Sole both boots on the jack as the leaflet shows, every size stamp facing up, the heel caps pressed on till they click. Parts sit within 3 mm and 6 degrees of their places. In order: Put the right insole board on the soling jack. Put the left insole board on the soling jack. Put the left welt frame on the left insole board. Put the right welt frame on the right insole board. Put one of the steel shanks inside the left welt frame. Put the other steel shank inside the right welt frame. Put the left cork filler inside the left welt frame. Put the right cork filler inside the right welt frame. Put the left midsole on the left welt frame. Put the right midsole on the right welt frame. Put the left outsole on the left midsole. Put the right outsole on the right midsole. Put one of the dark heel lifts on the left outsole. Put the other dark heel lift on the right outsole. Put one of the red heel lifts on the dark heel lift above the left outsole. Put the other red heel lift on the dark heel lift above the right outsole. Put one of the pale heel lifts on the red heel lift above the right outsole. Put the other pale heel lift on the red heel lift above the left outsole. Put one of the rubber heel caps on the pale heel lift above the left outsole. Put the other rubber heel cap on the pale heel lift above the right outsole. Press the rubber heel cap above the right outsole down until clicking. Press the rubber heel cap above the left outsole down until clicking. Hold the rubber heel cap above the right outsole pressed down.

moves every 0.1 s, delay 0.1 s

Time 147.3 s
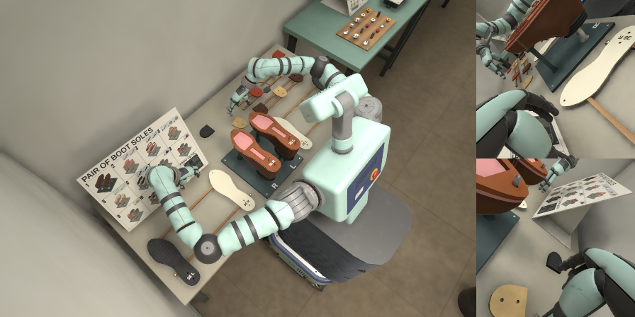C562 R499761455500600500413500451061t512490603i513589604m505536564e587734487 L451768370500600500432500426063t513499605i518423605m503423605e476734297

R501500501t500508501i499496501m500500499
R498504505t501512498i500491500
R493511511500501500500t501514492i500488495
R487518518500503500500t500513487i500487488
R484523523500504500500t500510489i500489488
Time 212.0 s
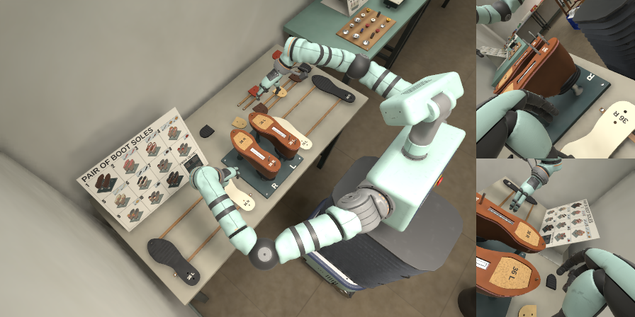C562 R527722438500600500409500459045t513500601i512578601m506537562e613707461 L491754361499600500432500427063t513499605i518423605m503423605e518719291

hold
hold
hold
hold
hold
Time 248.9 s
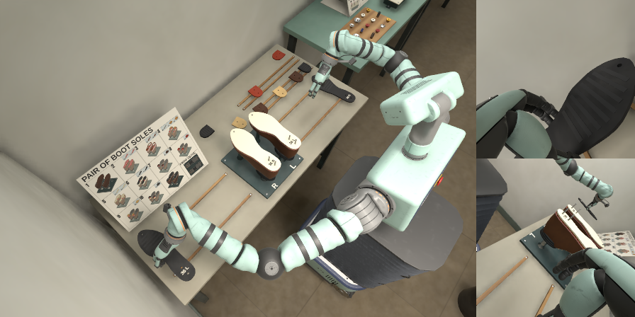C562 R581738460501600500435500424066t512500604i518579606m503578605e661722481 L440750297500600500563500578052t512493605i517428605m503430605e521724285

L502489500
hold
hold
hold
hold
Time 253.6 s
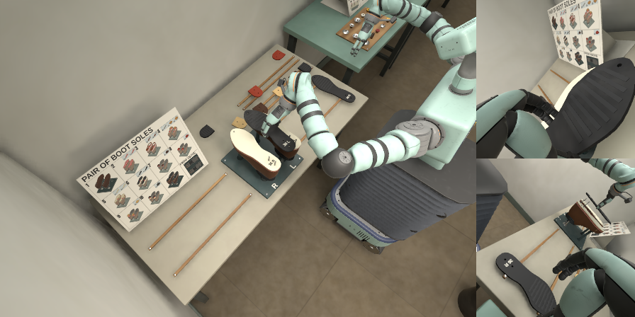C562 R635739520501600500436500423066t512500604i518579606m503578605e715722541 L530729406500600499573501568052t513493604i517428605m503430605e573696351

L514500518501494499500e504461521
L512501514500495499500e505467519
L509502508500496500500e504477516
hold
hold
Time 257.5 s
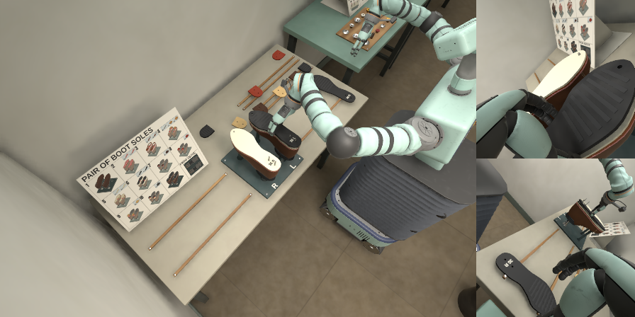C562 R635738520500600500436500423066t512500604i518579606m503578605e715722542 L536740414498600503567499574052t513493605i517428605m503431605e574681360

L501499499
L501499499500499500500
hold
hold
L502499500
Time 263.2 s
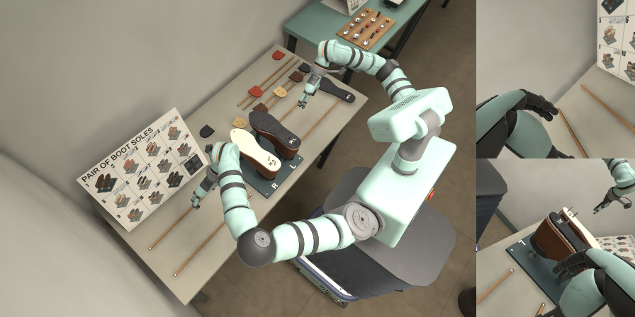C562 R569738446501600500436500423066t512500604i518579606m503578605e649722469 L470734340498600502567499574067t513500605i517421605m504421606e510679286

hold
R505501504
R510505509
R516510517
R522514525500501500500
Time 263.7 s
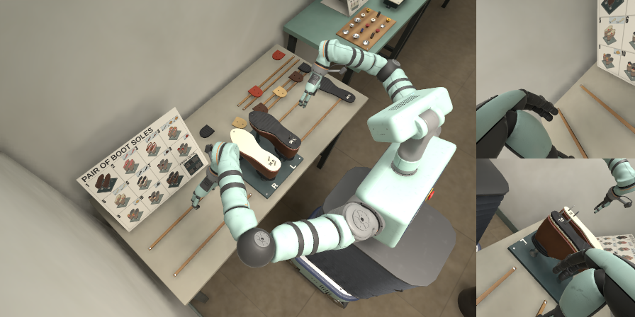C562 R572740450500600500436500423066t512500604i518579606m503578605e654723469 L470734340498600502567499574067t513500605i517421605m504421606e510679286

R527517530500502500500
R530519532500502500500
R531519533501502500500
R531519533501502500500
R530519533500502500500
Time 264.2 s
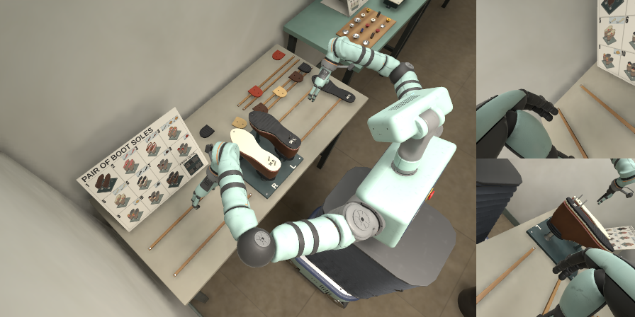C562 R587751467500600500433500425066t512500604i518579606m503578605e670726467 L470734340498600502567500574067t513500605i517421605m504421606e510679286

R530519534
R530519534
R530520533501499499500
R530520533501497499500
R529519533501496500500
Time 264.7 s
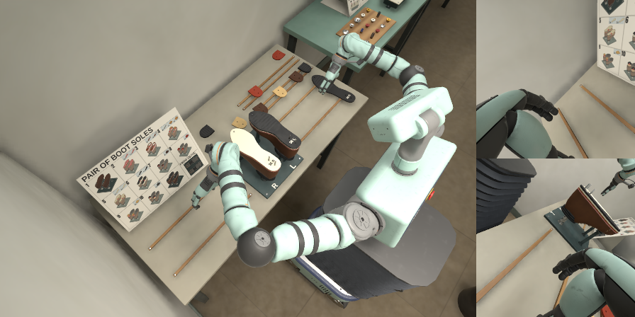C562 R602762485500600499433499426066t512500604i518579606m503578605e676727465 L470734341498600502567500574067t513500605i517421605m504421606e510679286

R527518530501496500500
R523517525501496500500
R516514516501496499500
R509510509
R503504503
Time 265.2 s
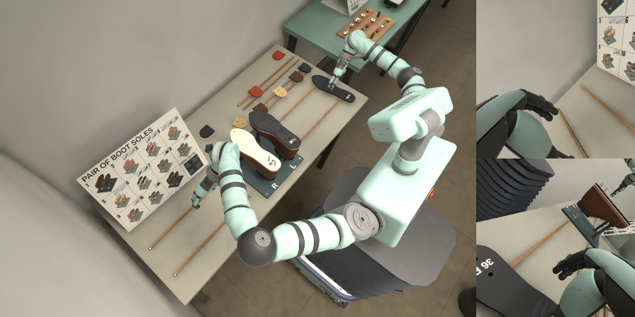C562 R616773500499600499439499421066t512500604i518579606m503578605e674730465 L470734341498600502567500574067t513500605i517421605m504421606e510679286

hold
R500498499
hold
R500499499
R500505498
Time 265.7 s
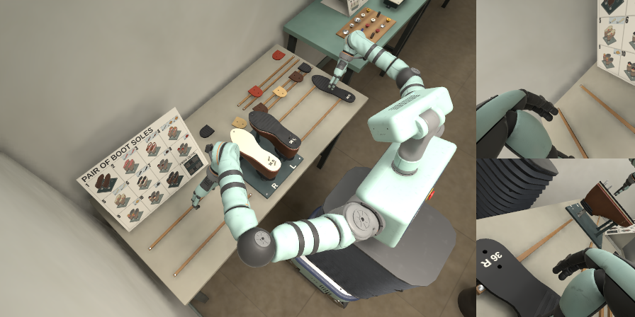C562 R616774501500600500439500421066t512500604i518579606m503578605e674730465 L470734341498600502567500574067t513500605i517421605m504421606e510679286

R500512497
R501515497
R501516498
R501514498
R500508498
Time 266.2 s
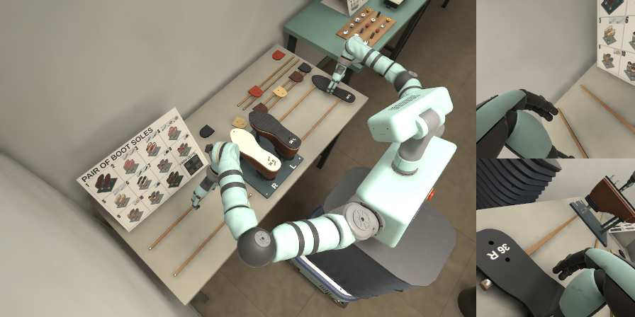C562 R616782501500600500439500421066t512500604i518579606m503578605e673735464 L470734341498600502567500574067t513500605i517421605m504421606e510679286

R500503499
hold
hold
Rt500503500i500498500m500497500
Rt500505500i500496500m500495500
Rm500496500
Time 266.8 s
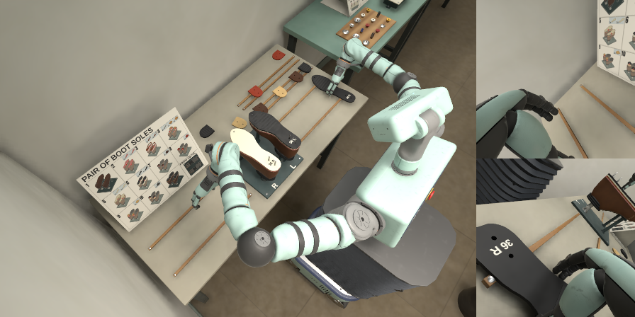C562 R616783501500600500439500421063t512501604i518578606m503577605e673735464 L470734341498600502567500574067t513500605i517421605m504421606e510679286

Rt500502500i499500500m500499500
Rt500510500i500495500m500497499
Rt501519499i500490500m500494499
Rt501522498i500487500m500492499
Rt501522498i500488500m500491499
Rt501524496i500484498m500487498
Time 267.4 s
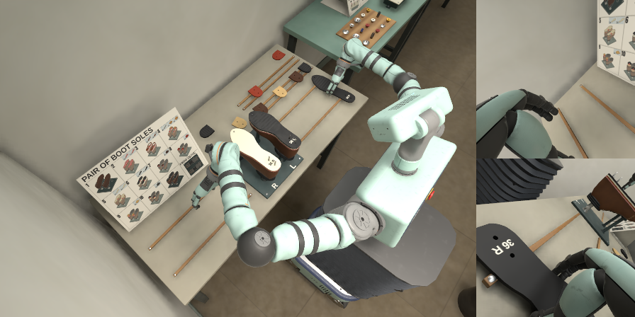C562 R616783501500600500439500421054t513508605i518573606m503576605e673735464 L470734341498600502567500574067t513500605i517421605m504421606e510679286

Rt501524496
Rm500487499
Rt501525496i499486499
hold
hold
hold
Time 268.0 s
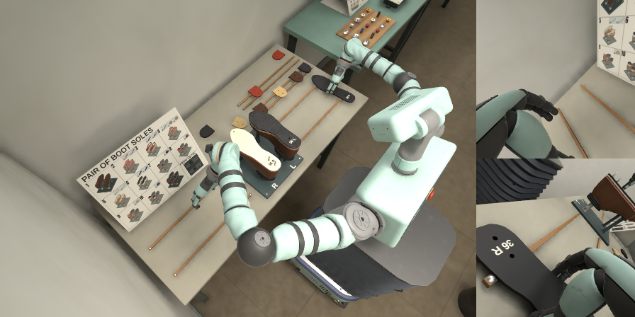C562 R616783501500600500439500421052t513507605i518571605m503574605e673735464 L470734341498600502567500574067t513500605i517421605m504421606e510679286

R500498498
hold
hold
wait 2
R500496499
R500490499
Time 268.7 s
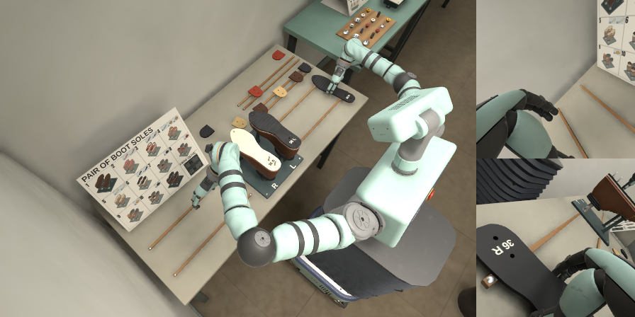C562 R616783500500600500439500421052t513507605i517571606m503574605e673735464 L470734341498600502567500574067t513500605i517421605m504421606e510679286

R499485497
R493480490
R485476482501499501500
R476475474500497501500
R471476468500496500500t499525496m501489498
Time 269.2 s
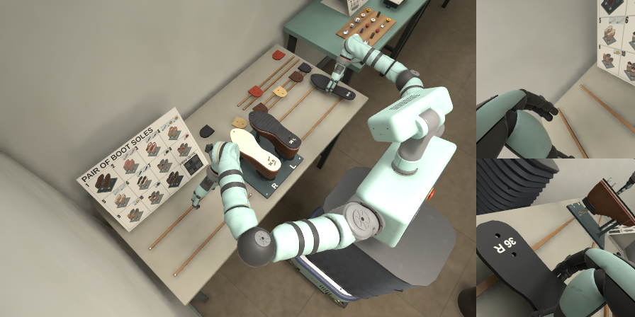C562 R612776496500600501439500420052t513507605i517571606m503574605e675732465 L470734341498600502567500574067t513500605i517421605m504421606e510679286

R468476464500496500500e488500503
R467476463499496500500
R467476464499496501500
R467476464500496501500
R468476464500496500500
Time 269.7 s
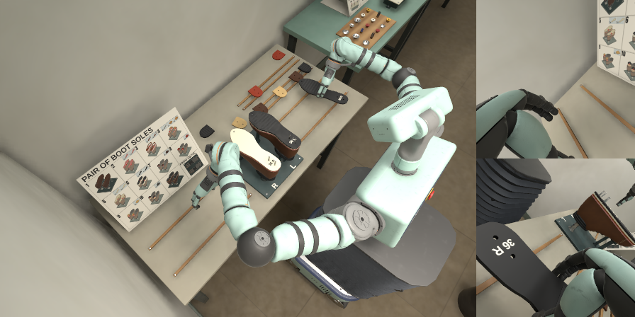C562 R595763478500600501446501416053t511508605i518571606m504574605e669730466 L470734341498600502567500574067t513500605i517421605m504421606e510679286

R468477463499497500500
R468477463499497501500t502525496
R469476464
R469476464500499501500
R468477464500499501500
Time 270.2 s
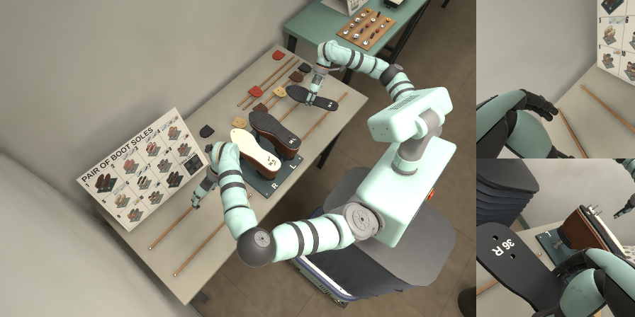C562 R577751458500600501451501413053t511508605i518571606m504574605e655727468 L470734340498600502567500574067t513500605i517421605m504421606e510679286

R468478463
R468478463e461496494
R468479464500501500500
R468481464499503501500t503525496
R468482463499504501500
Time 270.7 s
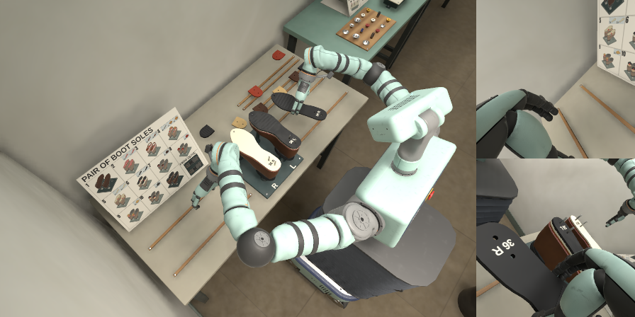C562 R557739436501600501450501413053t512508605i518571606m504574605e630722465 L470734340498600502567500574067t513500605i517421605m504421606e510679286

R468483463500503501500
R467485463500504501500
R466487463500505501500
R465489462500505501500
R465490462500506501500
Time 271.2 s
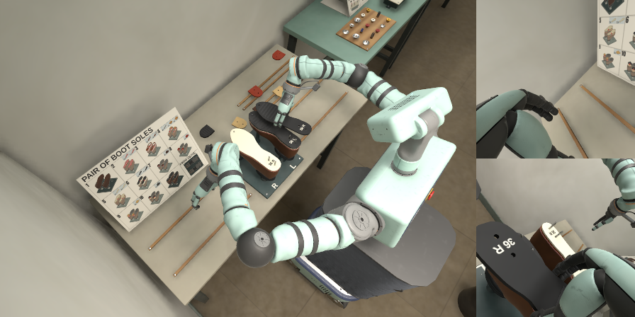C562 R538731415500600501444501417052t513507605i518571606m504574605e610715455 L470734340498600502567500574067t513500605i517421605m504421606e510679286

R465492463500506501500
R466494464500506501500
R468497466499506502500
R472500470499506502500
R480504480500504501500
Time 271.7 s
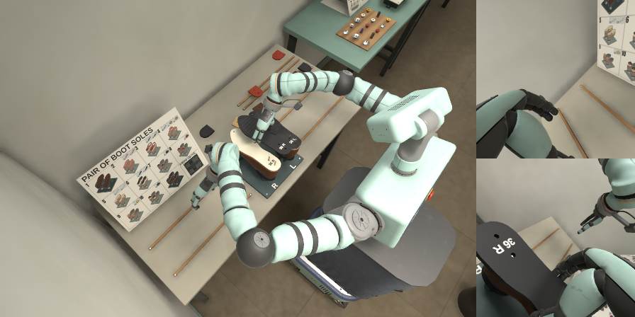C562 R520729396501600500436501423052t513507605i518571606m504574605e596711442 L470734340498600502567499574067t513500605i517421605m504421606e510679286

R489506489500502501500
R496503496
R500500499
hold
hold
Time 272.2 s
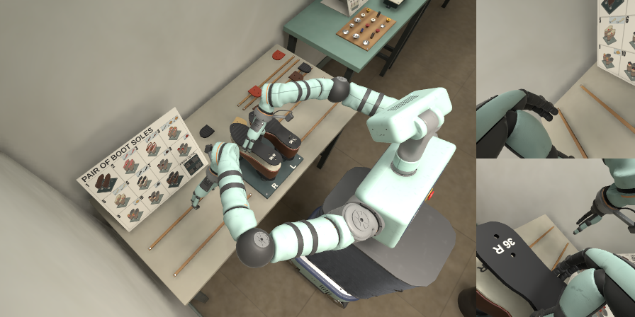C562 R513732390500600500433500426052t513507605i518571606m504574605e591711435 L470734340498600502567499574067t513500605i517421605m504421606e510679286

hold
hold
R503498501
R503498502
hold
hold
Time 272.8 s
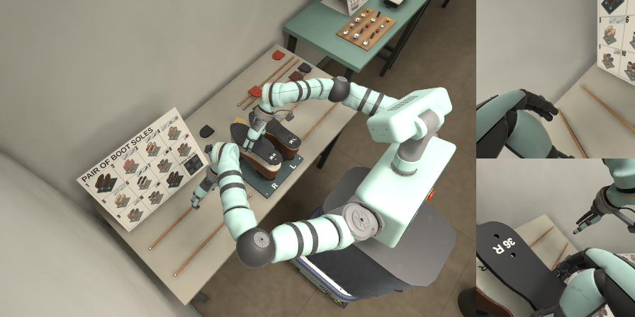C562 R514732390500600500433500426052t513507605i518571606m504574605e591711436 L470734340498600502567499574067t513500605i517421605m504421606e510679286

hold
R502500500501500501500
R503501500501500503500
R503502500501500503500
R503502501501500503500
R502500501501500502500
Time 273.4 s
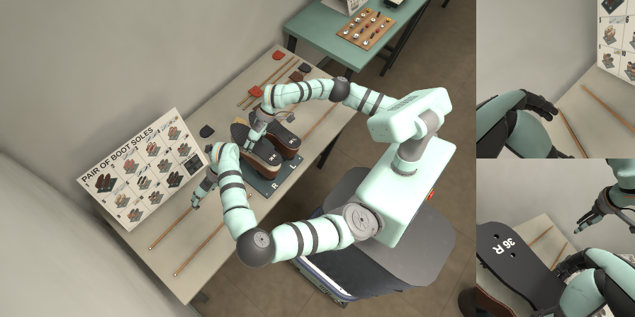C562 R514733390496600502433498426052t513507605i518571606m504574605e592713437 L470734340498600502567499574067t513500605i517421605m504421606e510679286

hold
hold
R502498499
R502499499
R502501500500499501500
R502502500
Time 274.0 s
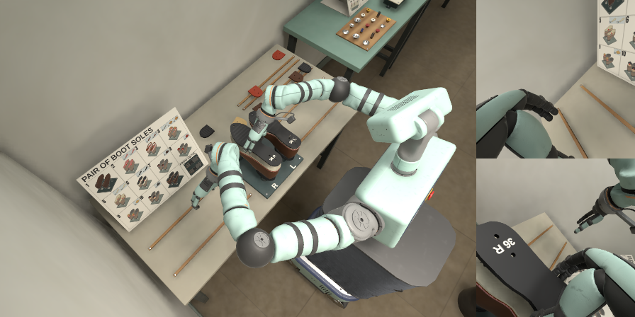C562 R514733390495600502433499426052t513507605i518571606m504574605e593713437 L470734340498600502567499574067t513500605i517421605m504421606e510679286

R501502500
R501503500
hold
hold
Rt500525496
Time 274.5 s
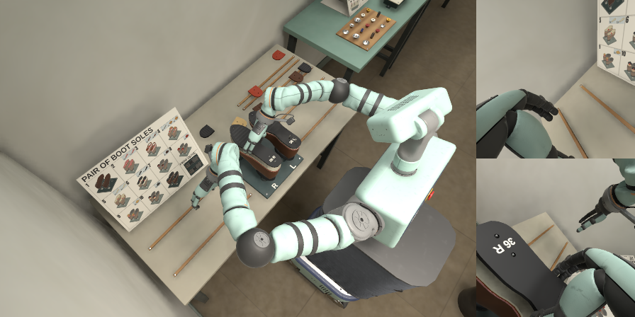C562 R514736390495600502434498425052t513507605i518571606m504574605e593714437 L470734340498600502567499574067t513500605i517421605m504421606e510679286

hold
R502499500
R502502500500501500500
R503506500
R503507500
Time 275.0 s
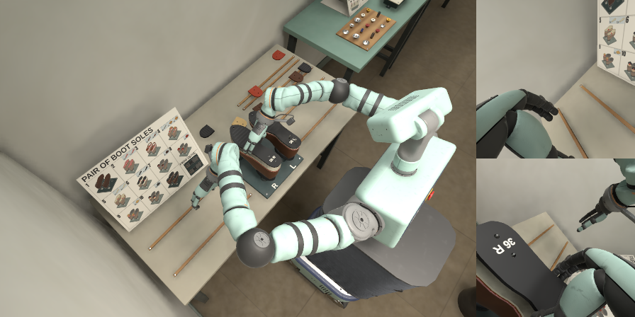C562 R514737390495600502433498426052t513507605i518571606m504574605e593716438 L470734340498600502567499574067t513500605i517421605m504421606e510679286

R502505500
R501504500
R501502500
R502501500
hold
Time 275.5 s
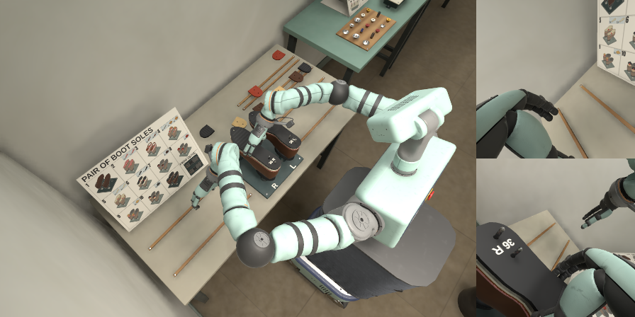C562 R514740390495600502433498426052t512507605i518571606m504574605e593718438 L470734340498600502567499574067t513500605i517421605m504421606e510679286

R502499500
hold
hold
R502499500
hold
R501499500499500499500
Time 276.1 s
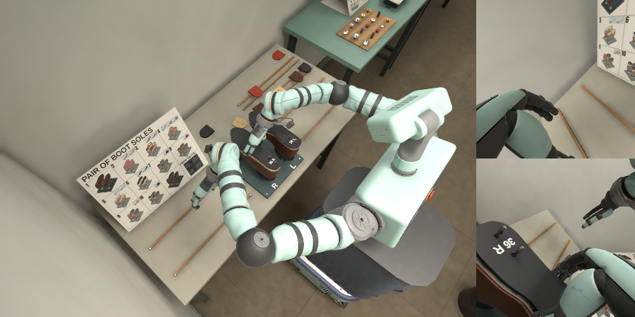C562 R514741390495600502433498426052t513507605i518571606m504574605e594718438 L470734340498600502567499574067t513500605i517421605m504421606e510679286

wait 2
Rt501519497i500490499m500491499
Rt500506500i500496500m500497500
Rt500499500i500501500m500501500
Rt500499500m500501500
Rt500499500i500502500m500502500
Rt500499500i500502500m500502500
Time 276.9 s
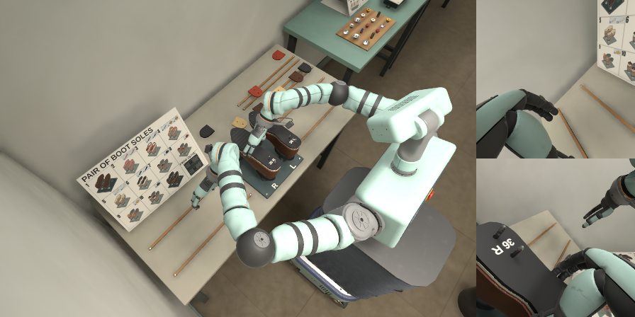C562 R514741390496600501433498426057t513505605i518573606m504576605e593718437 L470734340498600502567499574067t513500605i517421605m504421606e510679286

Rt500495500i500506500m500505500
Rt500495500
Rt500497500i500503500m500502500
Rm500499500
R502497500
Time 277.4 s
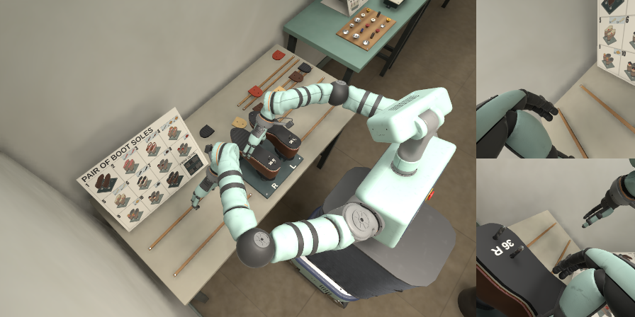C562 R514741390496600501433498426067t513500605i518578606m504580606e593718437 L470734340498600502567499574067t513500605i517421605m504421606e510679286

R502492500
R502486500
R503483500
R503483500
R502489500
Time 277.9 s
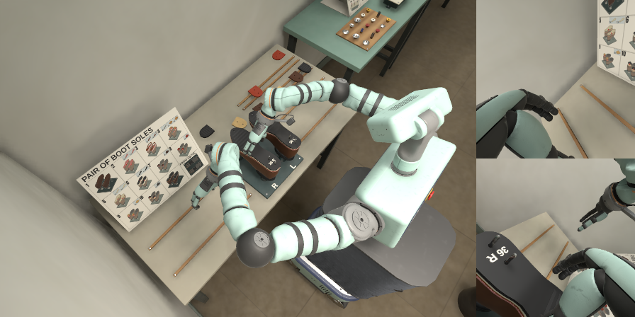C562 R514735390496600501433498426067t513500605i518578606m504579606e593714437 L470734340498600502567499574067t513500605i517421605m504421606e510679286

hold
hold
R502498503500502501500t500497500i500504500m500503500
R503497508500505501500t500496500m500504500
R505497515500510500500t500497500
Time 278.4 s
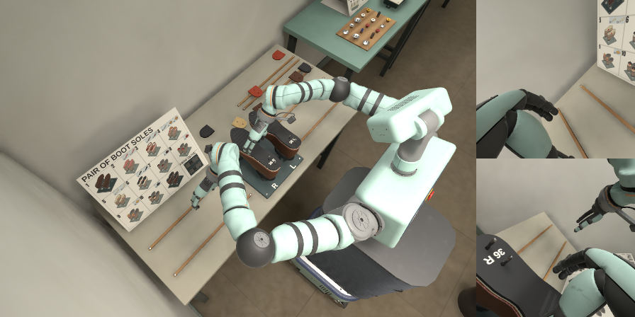C562 R514734392495600502431498428072t512497605i518582606m504581606e594713439 L470734340498600502567499574067t513500605i517421605m504421606e510679286

R506496520500514500500e509502511
R506496524500516500500e511501513
R506496526500517500500
R506496528500518500500
R507496530500518500500
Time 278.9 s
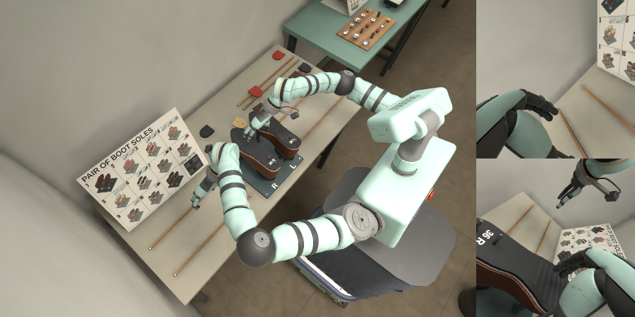C562 R517733404496600503414498450074t512496605i518583606m504583606e599713445 L470734340498600502567499574067t513500605i517421605m504421606e510679286

R508497532500518500500
R508498534500518500500
R507500537499518500500
R507502540499518500500
R508506542500518500500
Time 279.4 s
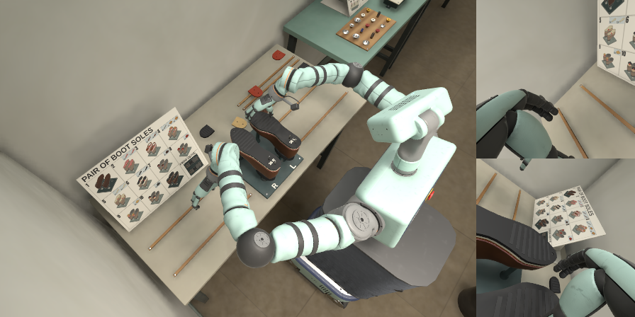C562 R520733425497600502401497486074t512496605i518583606m504583606e610711455 L470734340498600502567499574067t513500605i517421605m504421606e510679286

R508509544500518500500
R508513545499518500500
R507517544499518500500
R506521540500518500500
R506523536500518500500
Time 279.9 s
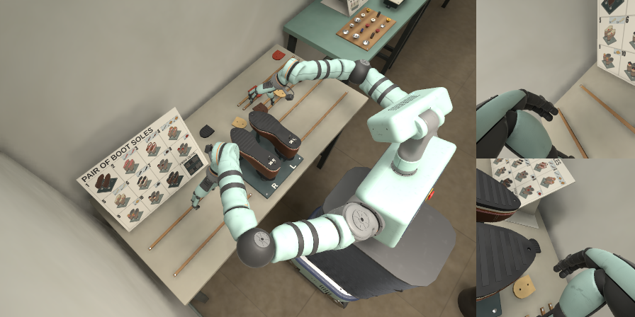C562 R523742449498600502402498521074t512496605i518583606m504583606e618714460 L470734340498600502567499574067t513500605i517421605m504421606e510679286

R506524531500518500500
R505525527500518500500
R504526523500518500500
R503526519500518500500
R503526516500518500500
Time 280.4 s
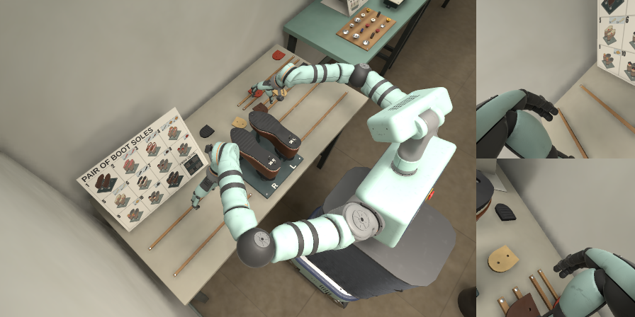C562 R525757464499600501415499553074t512496605i518583606m504583606e619720460 L470734340498600502567499574067t513500605i517421605m504421606e510679286

R503525513500517500500
R503525509500516500500
R503523507500515500500
R502520504500510500500
R502515502500506500500
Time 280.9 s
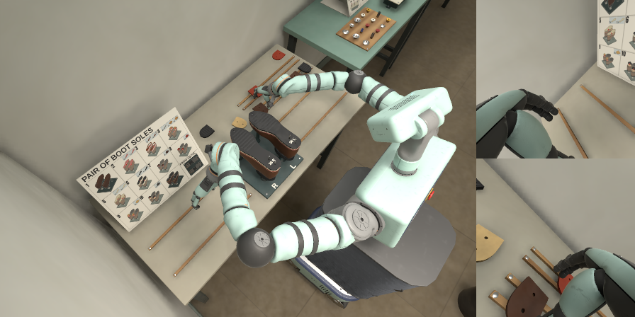C562 R526770469500600501432499574074t512496605i518583606m504583606e617725458 L470734340498600502567499574067t513500605i517421605m504421606e510679286

R502507500
hold
hold
hold
hold
R501505500
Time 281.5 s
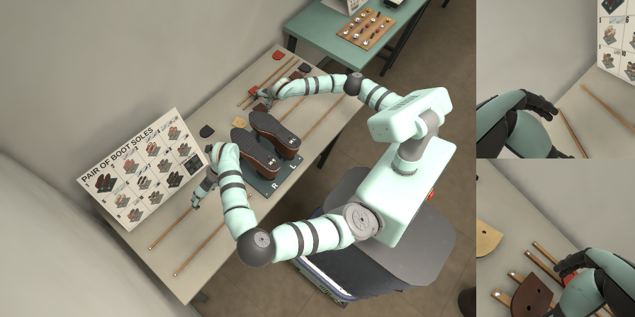C562 R526773469500600501435500576074t512496605i518583606m504583606e617728457 L470734340498600502567499574067t513500605i517421605m504421606e510679286

R501513500500499500500
R501517500
R501517500
R501513500
R502509500
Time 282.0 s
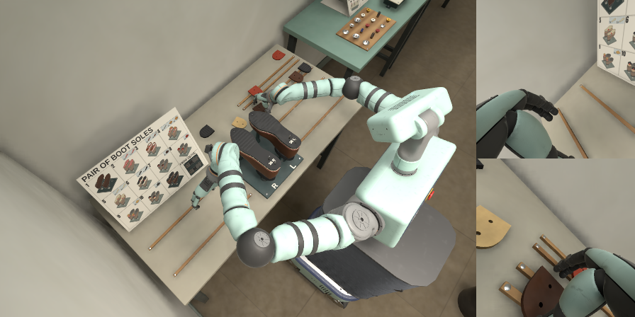C562 R526782470500600501434500575074t512496605i518583606m504583606e616732455 L470734340498600502567499574067t513500605i517421605m504421606e510679286

R502504499
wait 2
Rt500503500i500498500m500498500
Rt500505500i500496500m500496500
Rt500504500m500496500
Rt500504501m500499500
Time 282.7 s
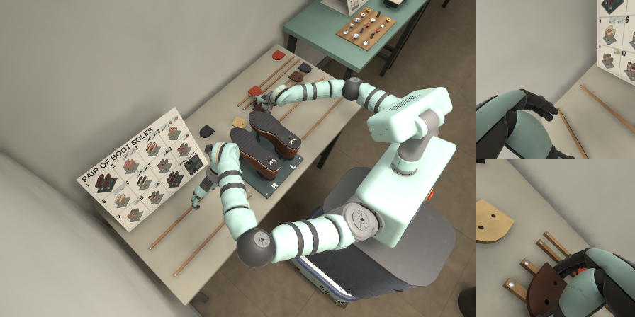C562 R526784469500600501434500575070t513499605i518580606m504581606e616733455 L470734340498600502567499574067t513500605i517421605m504421606e510679286

Rt500501500m500499500
Rt500503500i500499500
Rt500507500i500496500m500498500
Rt500511501i500493501m500496500
hold
Rt501510500i500493501m500496500
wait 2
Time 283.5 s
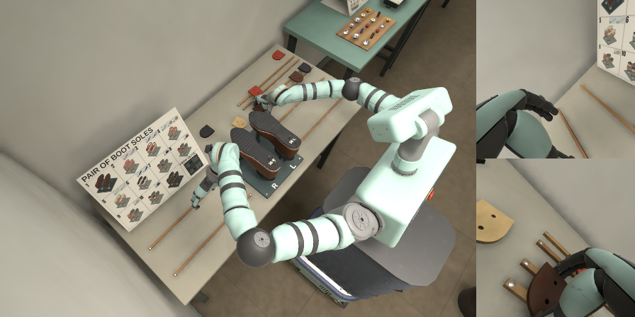C562 R526784469500600501434500575062t513504605i518578606m504578606e616733455 L470734340498600502567499574067t513500605i517421605m504421606e510679286

R501498500
R501496500
R502490499
R503482499500499500500
R510472496500495500500
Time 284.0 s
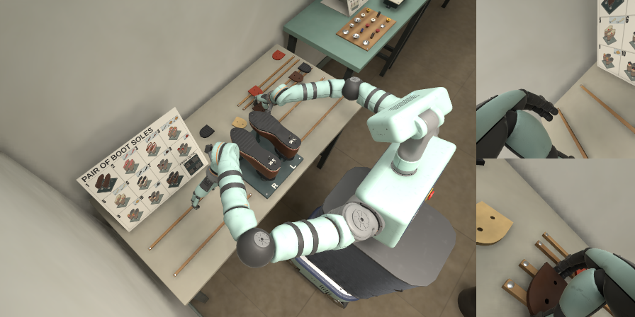C562 R526782469500600501434500575062t513504605i518578606m504578606e616732455 L470734340498600502567499574067t513500605i517421605m504421606e510679286

R518463490499490500500
R524458483499488500500e522481517
R526458476500489500500e521479515
R524460470500492499500
R521462466499495499500
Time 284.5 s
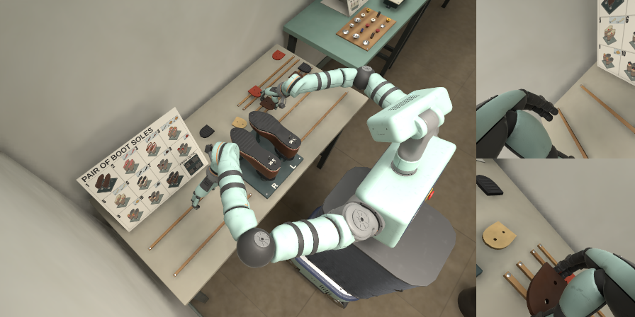C562 R536761461499600501422499563062t513503605i518578606m504578606e628721464 L470734340498600502567499574067t513500605i517421605m504421606e510679286

R518463462499497499500
R517465459
R515467457499501500500
R513469455499503500500
R511472452499504499500
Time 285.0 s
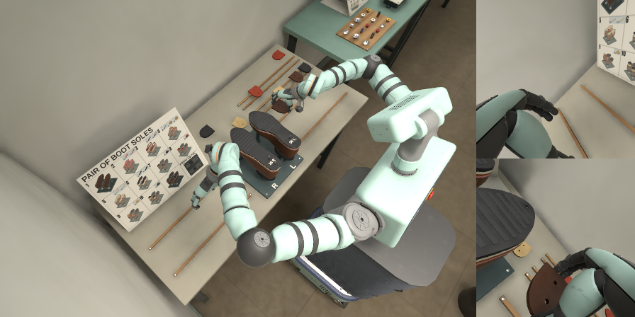C562 R544744441499600500420499560062t513503605i518578606m504578606e628711465 L470734340498600502567500574067t513500605i517421605m504421606e510679286

R509474451500504499500
R508477450500504499500
R507481448499504499500
R506486450499503500500
R505491455500502500500
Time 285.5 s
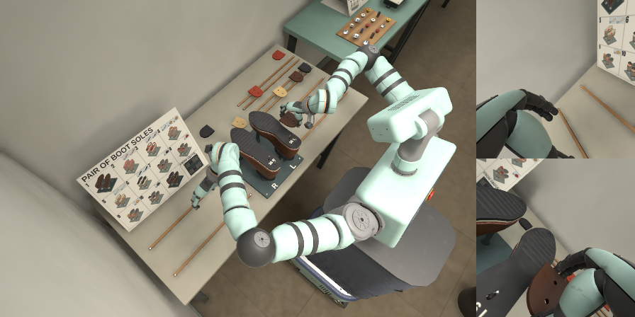C562 R549731412500600500425500567062t513503605i518578606m504578606e612688453 L470734340498600502567499574067t513500605i517421605m504421606e510679286

R504499469
R503504482
R502504493
R501500499499499500500
hold
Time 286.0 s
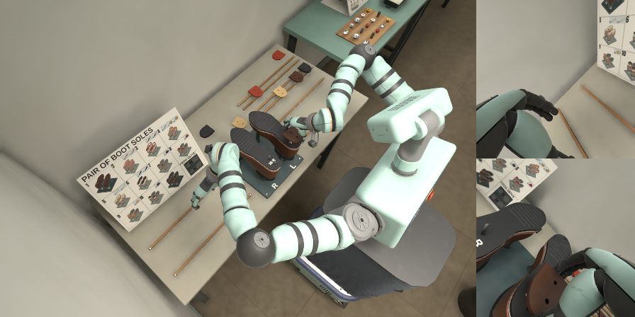C562 R550732400500600500426500567062t513503605i518578606m504578606e606684448 L470734340498600502567499574067t513500605i517421605m504421606e510679286

hold
R502501499500500501500
R503504499
R503505500499500501500e499511503
R502504500
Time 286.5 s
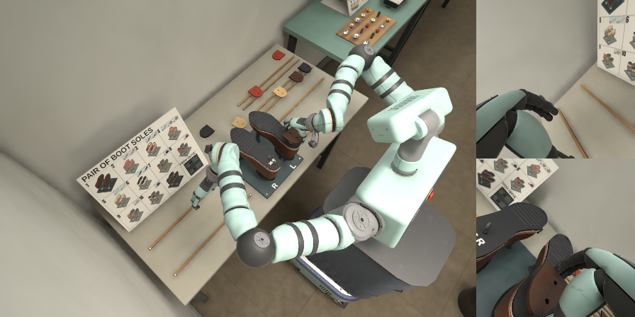C562 R550733399500600500426500567062t513503605i518578606m504578606e606686448 L470734340498600502567499574067t513500605i517421605m504421606e510679286

R502503500
R501503500
hold
hold
R502498500
